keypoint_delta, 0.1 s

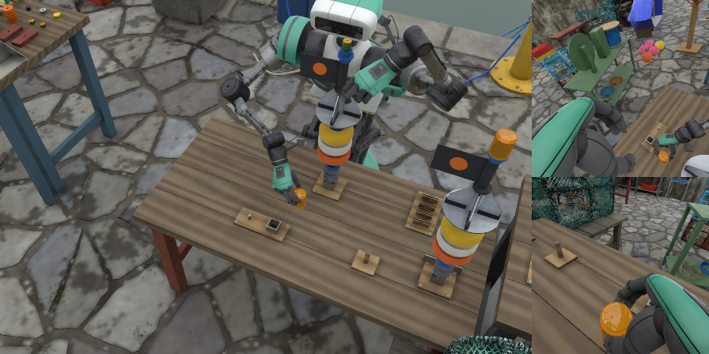R 94 1419 1139, 49 87 -10, -19 0 -98, 42, tips 15 16 124, 24 73 125, 6 73 125, -10 41 57, -21 41 51. L 230 899 1080, -21 93 29, 83 1 56, 35, tips 15 -22 124, 24 -71 125, 7 -72 125, -10 -40 66, -22 -39 59. Base. Camera 1523, -1 76 65, 100 2 0

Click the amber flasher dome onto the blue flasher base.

R496441510498500488505501516t501521496i499492499m500490497r500500500l500500500 L500500500504500503497500498t500500500i501500500m500500500r500500500l501500499 B500500500
